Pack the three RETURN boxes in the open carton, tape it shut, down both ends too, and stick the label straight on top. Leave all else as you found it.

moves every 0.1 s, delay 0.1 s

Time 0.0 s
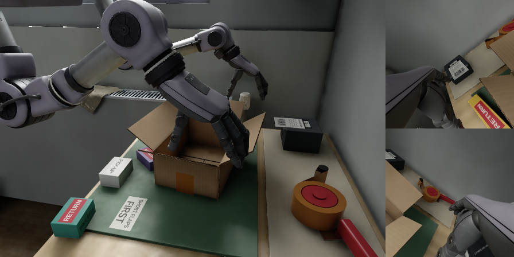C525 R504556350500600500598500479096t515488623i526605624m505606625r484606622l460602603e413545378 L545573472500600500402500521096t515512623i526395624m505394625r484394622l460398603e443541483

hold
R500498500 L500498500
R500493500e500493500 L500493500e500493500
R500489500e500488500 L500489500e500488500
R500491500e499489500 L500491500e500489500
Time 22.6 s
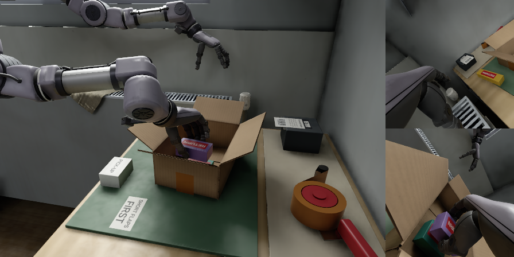C525 R497588404536593502534484593045t515514624i523573625m505574625r487575621l467569609e395534389 L517557515511599491407514535096t515512623i526395624m505394625r484394622l460398603e410509518

R501510500
Rt499513499m500495498r500499500
hold
R500500500
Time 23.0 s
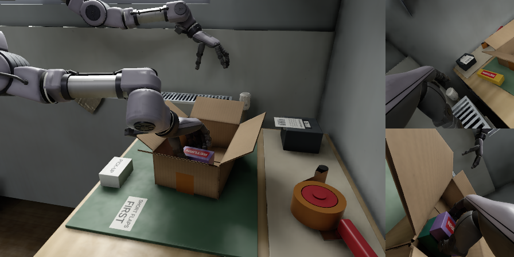C525 R498593405537593502535484592045t515514624i523573625m505574625r487575621l467569609e397533391 L517557515511599491407514535096t515512623i526395624m505394625r484394622l460398603e410509518

Rt500510499i500496499m500497499r500499500
Rt501503500i500499500m500499500
R500499500t501500500i500501500m500500501r500500499
R500498500t501499500m500501500r500501500l500501500
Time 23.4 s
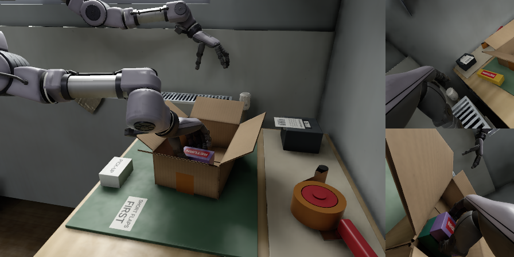C525 R498593405537593502535484592046t515513625i523574625m505575625r487576622l467569609e397534391 L517557515511599491407514535096t515512623i526395624m505394625r484394622l460398603e410509518

R500496500i500501500l500502500
R500485500t500499500i500501500m500501500r500502500
R500472500t500497500i500503500m500503500r500503500l499504500
R500459500t500494500i501508500m500508500r499507500l498508500
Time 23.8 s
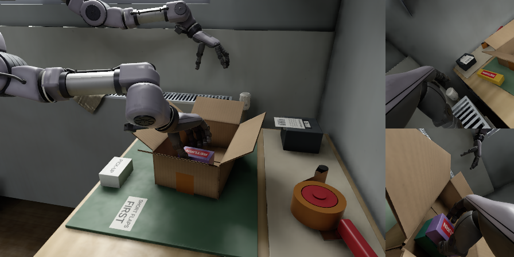C525 R498588405538593502535484592049t515511625i523575625m505576625r487577621l467571609e396534390 L517557515511599491407514535096t515512623i526395624m505394625r484394622l460398603e410509518

R500453501501500501500t500493500i501511500m500511500r499510500l497514500
R500448501t500494500i501511500m500510500r499509500l497513500
R500448502501501500500t500497500
R500448502501502500500t500499500m500503500
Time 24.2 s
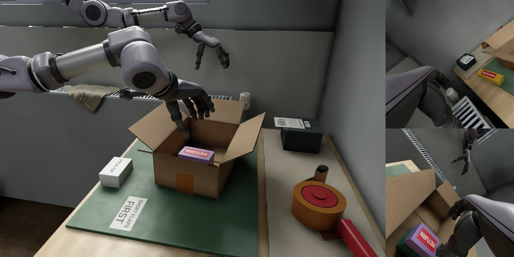C525 R498567405537593502535484592068t515504625i524587625m505587625r486588622l464586609e394533385 L517557515511599491407514535096t515512623i526395624m505394625r484394622l460398603e410509518

R499448503502502501500t500501500r500501500
R499448503502502501500
R499451503502501501500
R500472502
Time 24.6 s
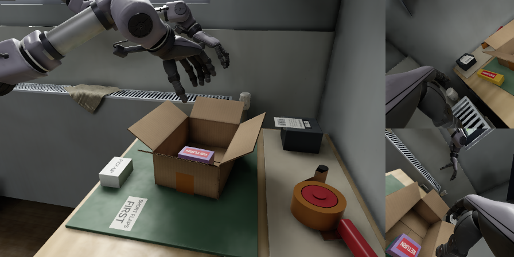C525 R498544406537593503538482591070t515504625i524589625m505589625r485589622l464587609e396529380 L517557515511599491407514535096t515512623i526395624m505394625r484394622l460398603e410509518

R500490501
hold
hold
R501501500500501500500 B501500499
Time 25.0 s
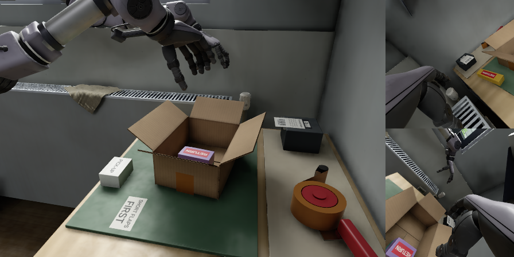C525 R497540407536593504538482591069t515504625i524589625m505589625r485589622l464587609e398527378 L517557515511599491407514535096t515512623i526395624m505394625r484394622l460398603e410509518

B503500492
R500500500 B507499479
B511498465
B516498451
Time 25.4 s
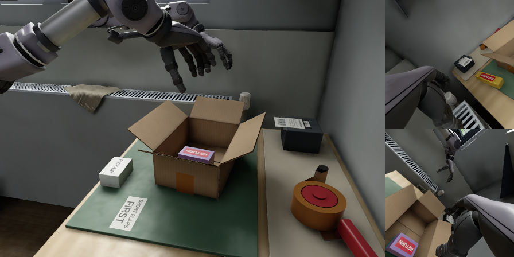C525 R496540400536593502543482589069t515504625i524589625m505589625r485589622l464587609e397527377 L520557508511599491409514539096t515512623i526395624m505394625r484394622l460398603e413509516

B519497441
B521497434
B523496429
B523496429
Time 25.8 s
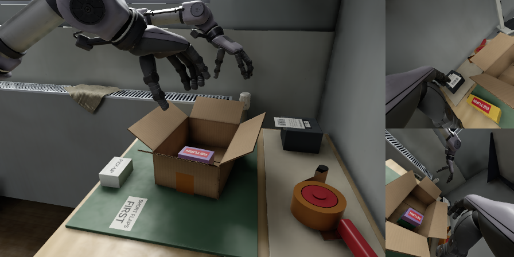C525 R491540376536593496556482581069t515504625i524589625m505589625r485589622l464587609e388527368 L532557478509599489416514553096t515512623i526395624m505394625r484394622l460398603e428509502

B523496429
B521497436
B518497443
B514498455
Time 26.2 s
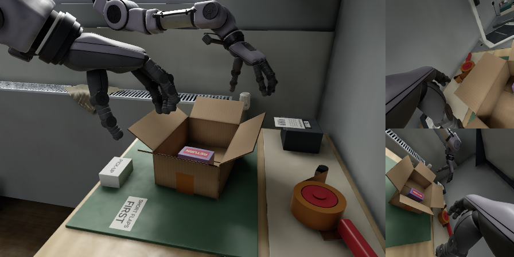C525 R478540345534593489572481567069t515504625i524589625m505589625r485589622l464587609e376527359 L539557437507599488429513569096t515512623i526395624m505394625r484394622l460398603e443509482

B510499469
B505500483
hold
hold
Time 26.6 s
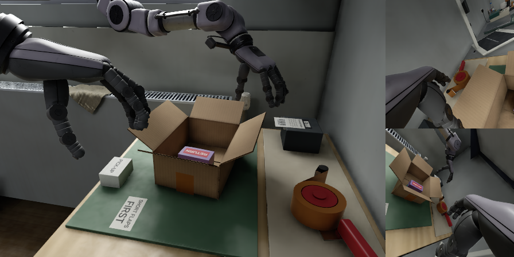C525 R470540331533593485578482559069t515504625i524589625m505589625r485589622l464587609e369527356 L540557416506599487436514576096t515512623i526395624m505394625r484394622l460398603e448509471

hold
hold
hold
hold
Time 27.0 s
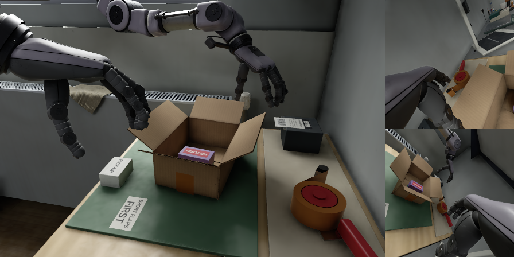C525 R470540332533593485578482560069t515504625i524589625m505589625r485589622l464587609e369527356 L540557417506599487436514576096t515512623i526395624m505394625r484394622l460398603e448509471

L500485515498505498500
L500470530496509495500
L500464538496511494500
L500464537496512495500
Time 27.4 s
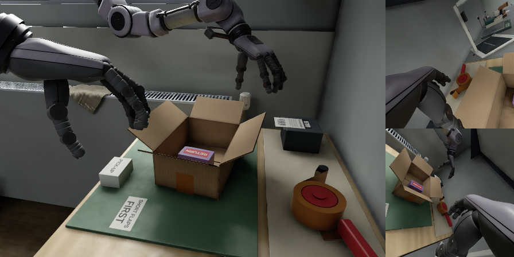C525 R470540332533593485578482560069t515504625i524589625m505589625r485589622l464587609e369527356 L540549425509598483444519580096t515512623i526395624m505394625r484394622l460398603e447514476

L500463536496512495500
L500463537495512495500
L500463538495512495500
L501463538496512495500
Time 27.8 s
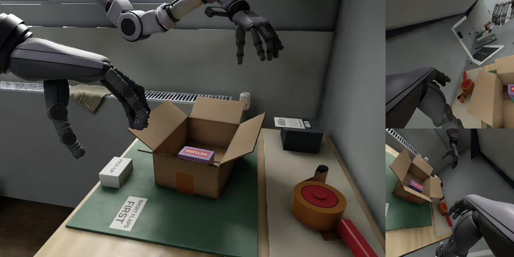C525 R470540332533593485578482560069t515504625i524589625m505589625r485589622l464587609e369527356 L540533440514596475460529587096t515512623i526395624m505394625r484394622l460398603e451518489

L501461538496512494500
L500464535495511495500
L500478522497507497500
L500492508
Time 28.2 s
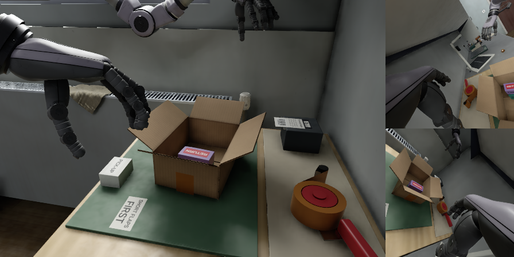C525 R470540332533593485578482560069t515504625i524589625m505589625r485589622l464587609e369527356 L540518455517593467477537590096t515512623i526395624m505394625r484394622l460398603e457515505

hold
hold
hold
hold
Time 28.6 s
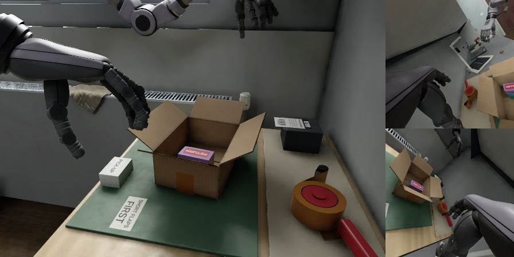C525 R470540332533593485578482560069t515504625i524589625m505589625r485589622l464587609e369527356 L540517455517593466479537590096t515512623i526395624m505394625r484394622l460398603e458514507

R500501500 L500502500
R500505500e500505500 L500505500e500505500
R500510500e500510500 L500510500e500510500
R500515500e500515500 L500514500e500515500
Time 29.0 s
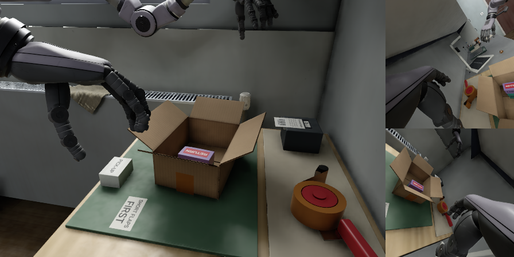C525 R470541332533593485578482560069t515504625i524589625m505589625r485589622l464587609e369528356 L540519455517593466478537590096t515512623i526395624m505394625r484394622l460398603e458515507

R500519500e500519500 L500519500e500519500
R500523500e499522501 L500524500e499522501
R500525500e499522501 L500526500e499523501
R500524500e499522501 L500524500e499522501
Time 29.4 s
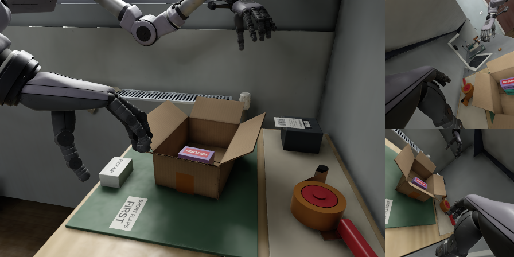C525 R470550332533593485578482560069t515504625i524589625m505589625r485589622l464587609e369536356 L540528455517593466479537590096t515512623i526395624m505394625r484394622l460398603e457523507

R500522500e499521500 L500521500e500521500
R500520500e500520500 L500520500e500520500
R500520500e500520500 L500519500e500520500
R500519500e500520500 L500520500e500520500
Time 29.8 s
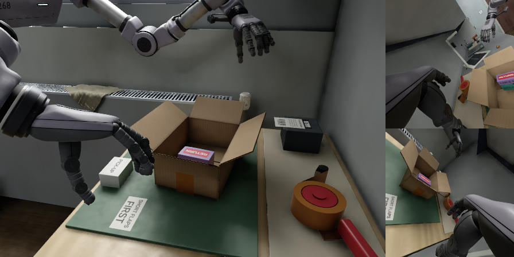C525 R470560332533593485578482560069t515504625i524589625m505589625r485589622l464587609e369545357 L540538455517593466478537590096t515512623i526395624m505394625r484394622l460398603e457532507

R500519500e500520499 L500519500e500520500
R500520500e500520500 L500520500e500520500
R500520500e500520500 L500519500e500520500
R500521500e500521500 L500521500e500521500
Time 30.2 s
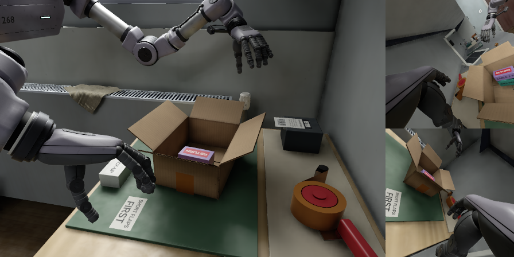C525 R470569332533593485578482560069t515504625i524589625m505589625r485589622l464587609e369554356 L540546455517593466478537590096t515512623i526395624m505394625r484394622l460398603e457541507

R500521500e500521500 L500521500e500521500
R500521500e500521500 L500521500e500521500
R500520500e500520500 L500520500e500520500
R500520500e500520500 L500520500e500520500
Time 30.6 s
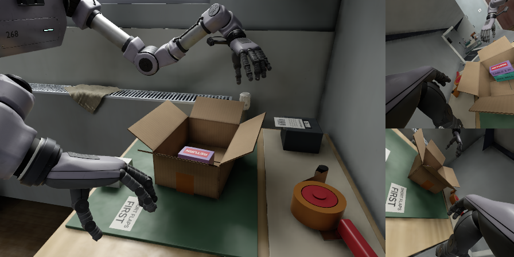C525 R470578332533593485578482560069t515504625i524589625m505589625r485589622l464587609e369563357 L540555455517593466478537590096t515512623i526395624m505394625r484394622l460398603e457550507

R500519500e500520499 L500519500e500520500
R500520500e500520500 L500520500e500521500
R500519500e500520500 L500520500e500520500
R500520500e500520500 L500520500e500520500
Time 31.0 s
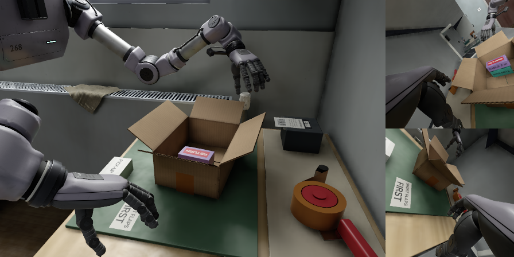C525 R470587332533593485578482560069t515504625i524589625m505589625r485589622l464587609e369572356 L540564455517593466478537590096t515512623i526395624m505394625r484394622l460398603e457559507

R500519500e500520499 L500519500e500520500
R500517500e500520499 L500517500e501519500
R500511500e501516498 L500511500e502515500
R500507500e500509499 L500506500e501509500
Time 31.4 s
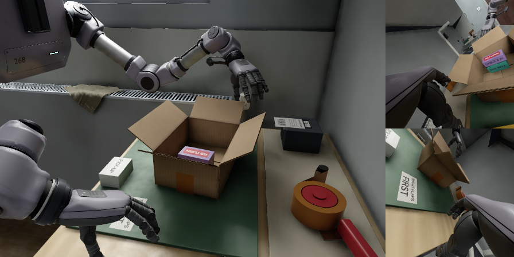C525 R470594332533593485578482560069t515504625i524589625m505589625r485589622l464587609e369581356 L540571455517593466478537590096t515512623i526395624m505394625r484394622l460398603e457568507

hold
hold
hold
hold
L500501500
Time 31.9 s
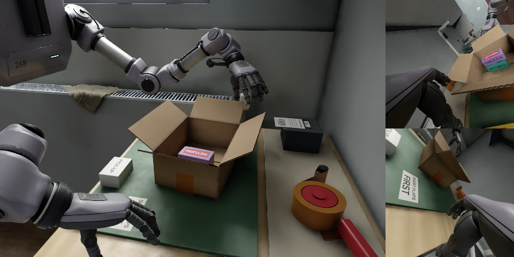C525 R470595332533593485578482560069t515504625i524589625m505589625r485589622l464587609e369583356 L540573455517593466478537590096t515512623i526395624m505394625r484394622l460398603e458570507

R500500500t500503500i500497500m500497500r500497500l501497500 L503495507502502502500t500497501i500503501m500503500r500503500l500502501
Rt500504500i500495500m500495500r500495500l501495500 L510483522506505505500t500494501i499506501m500507500r501507500l501505502
Rt500504500i500495500m500495500r500495500 L515477536508506506500t500491501i499509501m500510500r501509500l501507503
Rt500504500i500495500m500495500r500495500l501496500 L514482543508506506500t500490500i499510500m500510500r501510500l501506503
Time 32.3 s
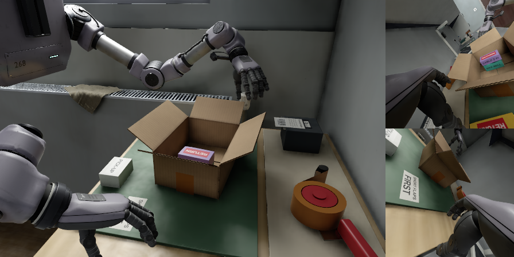C525 R469595332533593485578482560063t515507625i524585625m505586625r486586621l464583609e369583356 L543568462511595471481531593093t515508624i525400626m505399625r484399622l461402605e462564508

Rt500504500i500495500m500495500r500495500l501495500 L508499538507506506500t500492500m500505500r501506500l501504502
Rt500504500i500495500m500495500r500495500l501495500 L502521522507508507500t500495501i500501500r501506500l501505502
Rt500504500i500495500m500495500r500495500l501496500 L496539504508508507500t500498500i500500499m500501500r500501500l500498499
Rt500504500i500495500m500495500r500495500l501495500 L491545489508508507500t500497500i500503500m500504500r500503500l500499500
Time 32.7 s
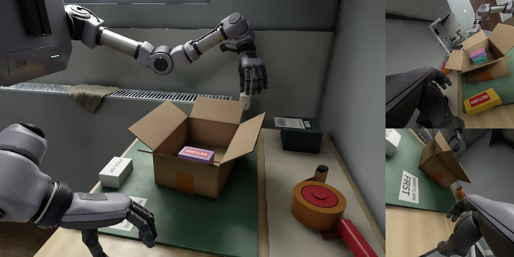C525 R469596332533593485578482560053t515512625i523579625m505580625r486580622l466577609e369583356 L545572475499598481489519598077t515498625i525407626m505406625r485408622l462408608e469551512

Rt500504500i500495500m500495500r500495500l501495500 L486546483508508506500i500501500m500501500l500502501
Rt500504500i500495500m500495500r500495500l501496500 L484545480508507506500t500501500i500502500m500501500r500501500l501505502
Rt500505500i500495500m500495500r500495500l501495500 L486537483506505505500t500501500r500501500l501502501
Rt500505500i500495500m500495500r500495500l501495500 L493518491503503502500t500496500i500503500m500502500l500502501
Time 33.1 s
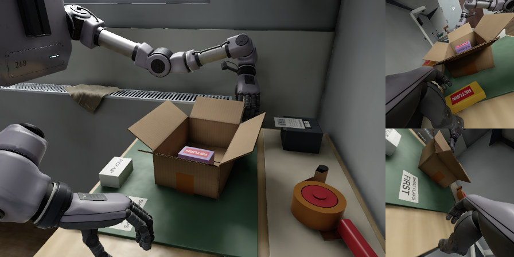C525 R470595332533593485578482560043t515516625i523574625m505574625r487574622l467572609e369583356 L540589470489599492498508600073t515496625i525409625m505408625r485409622l463409608e469551503

Rt500505500i500495500m500495500r500495500l501495500 Lt499500500i500501500m500501500
Rt500505500i500495500m500495500r500495500l501495500 Lt500499500i500501500
Rt500505500i500495500m500495500r500495500l501495500 Lt500501500m500502500
Rt500505500i500495500m500495500r500495500l501495500
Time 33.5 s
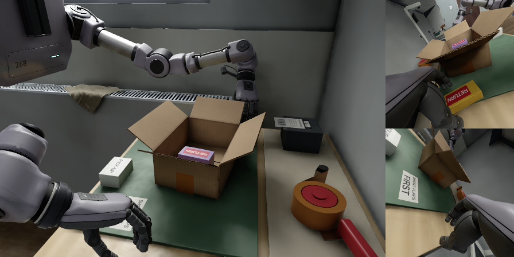C525 R470595332533593485578482560030t515522625i522567625m505567625r487567622l468565609e369583356 L538594468487599495501505600071t515496625i524411625m505409625r485410622l463411609e468551501

Rt500505500i500495500m500495500r500495500l501495500
Rt500506500i500495500m500495500r500495500l501495500
R499500500t500506500i500495500m500495500r500495500l501495500
R499500500t500506500i500495500m500494500r500495500l501494500
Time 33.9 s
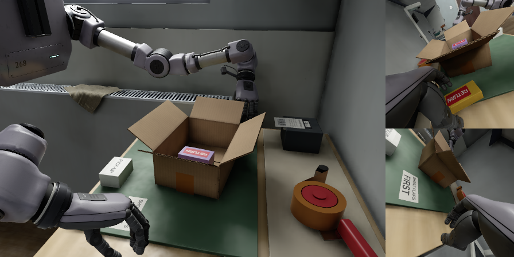C525 R470595332533593485578482560017t515529625i522561625m505561626r488561622l469559609e369583356 L538594467487599495500506600070t515496625i524411625m505411625r485410622l463411609e468551501

Rt500506500i499495500m500494500r500495500l501494500
Rt499506500i499494500m500494500r500495500
Rt499506500i499494500m500494500r500495500
Rt500506500i500495500r500495500 Li500502500m500501500r500501500l501503500
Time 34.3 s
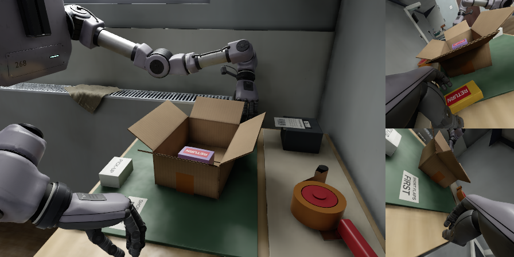C525 R469595332533593485578482560003t515536625i521555626m505554626r489555622l471553610e369583356 L538594467487599495500506600070t515496625i524411625m505411625r485410622l463411609e468551501

Rt500506500 L499501499495500502500t500496500i499506500m500505500r500505500l501506500
Rt501504499i500497499m500498499 L499503498491501503500l501505500
Rt501507498i500496498 L496511493495502503500t500496500i499506500m500505500r500505500l501505500
Rt501506498 L492520486504502502500t500496500i499505500m500505500r500505500l501506500
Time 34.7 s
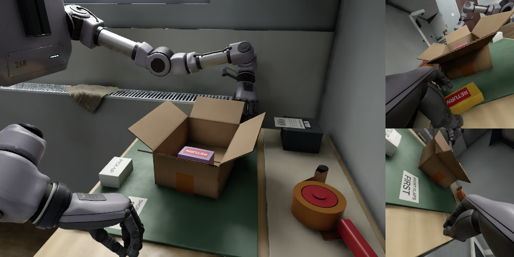C525 R469595332533593485578482560000t515540625i521551626m505550625r489551622l471552609e369583356 L537595467484598487501513599062t515493625i524417625m505415625r486414622l464417609e469550502

Rt500504498i500497499 L490522486509502501500t500496500i499505500m500505500r500505500l501506500
Rt500504498 L491517493510502500500t500496500i500505500m500505500r500505500l501505500
L495510499507502500500t500496500i500505500m500505500r500505500l501506500
Lt500496500i500505500m500505500r500505500l501505500
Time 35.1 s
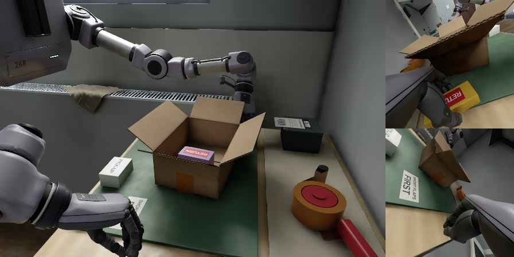C525 R469595331533593485578482560000t515541624i521551626m505550625r489551622l471552609e369583356 L534603462482598498504503600052t515489625i523422625m505420625r486419622l466423609e467551497

L500499501t500496500i500505500m500505500r500505500l501505500
Lt500496500i500505500m500505500r500505500l501505500
Lt500495500i500502500m500505500r500505500l501505500
Lt500499500i500499500m500505500r500505500l501505500
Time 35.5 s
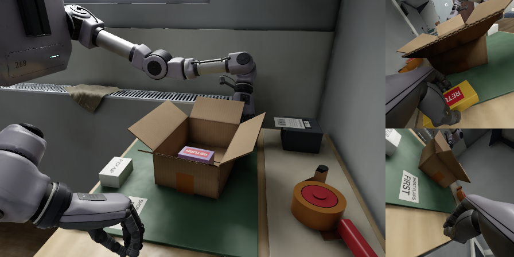C525 R469595332533593485578482560000t514541624i521551626m505550625r489551622l471552609e369583356 L533603463482598500505500600041t515484625i523428625m505427625r487426622l467430609e467552496

Lm500505500r500505500l500499500
Lt500496500i500502500m500501500r500505500l500499500
Lt500490498i500505499m500500499l500501500
Lt500485498i499507499m500501499r500501500l500501500
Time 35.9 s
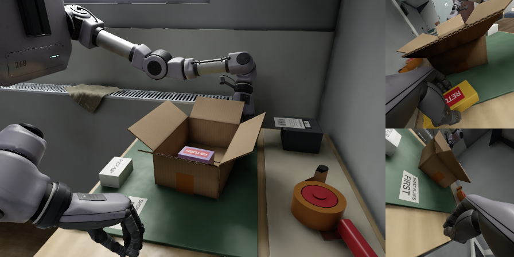C525 R469595332533593485578482560000t514541624i521551626m505550625r489551622l471552609e369583356 L533603463482598500505500600040t516484625i523428625m505430626r487431622l467431609e467552496

L501499501m500502499r500502499
L503488508t500488498m500503499l500501500
L506476516
L506480514
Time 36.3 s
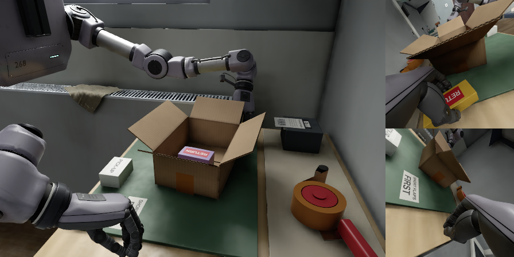C525 R469595332533593485578482560000t514541624i521551626m505550625r489551622l471552609e369583356 L534600465482598500505500600038t515482624i523428625m505429625r487431622l468432609e467551497

L503491506
L500499500500500500500
hold
L500498501
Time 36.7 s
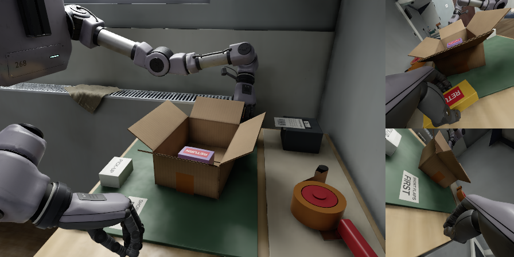C525 R469595332533593485578482560000t514541624i521551626m505550625r489551622l471552609e369583356 L535596468482598500505501600038t515483624i523429625m505429625r487431622l468432609e469549499

L504481509499499500500
L509462518498499500500
L511450519497498500500
L510447512496498500500
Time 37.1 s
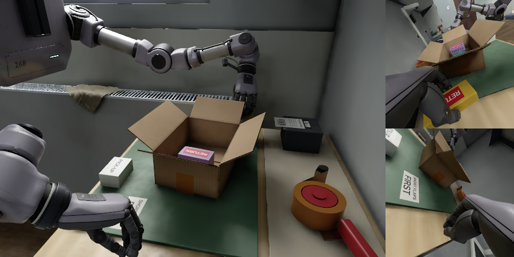C525 R469595332533593485578482560000t514541624i521551626m505550625r489551622l471552609e369583356 L537588471482598499504502600038t515483624i523429625m505429625r487431622l468432609e470547502

L505449496494497500500
L501451482493496501500
L496460469493496501500
L493467459493496500500
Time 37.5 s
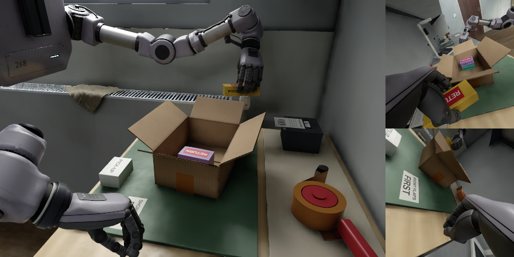C525 R469595332533593485578482560000t514541624i521551626m505550625r489551622l471552609e369583356 L539564469482598489498511599038t515483624i523429625m505429625r487431622l468432609e473539504

L489477454494497500500
L485483451495497501500
L482489449496498501500
R500500500 L481494450
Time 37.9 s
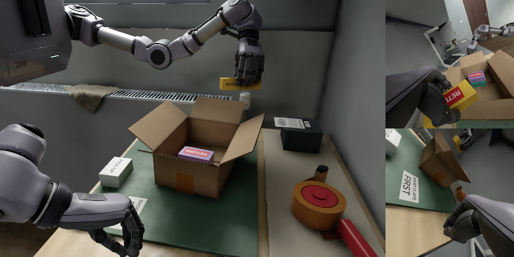C525 R469595332533593485578482560000t514541624i521551626m505550625r489551622l471552609e369583356 L534555451483597481494519598038t515483624i523429625m505429625r487431622l468432609e471542496

L478499451499501500500
L475502451500502499500
L471508455502503499500
L467515460505504500500
